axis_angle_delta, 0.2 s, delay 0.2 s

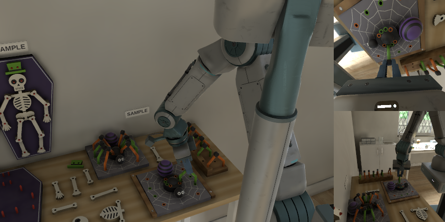R 419 116 88, -3 -32 -95, 100 -8 0, 13. Base. Camera -430 365 846, 83 -17 -52, -18 -98 2

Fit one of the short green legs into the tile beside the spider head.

position: 0.0 0.0 -0.8; gripper: 0.0
base: 0.0 0.0 0.0
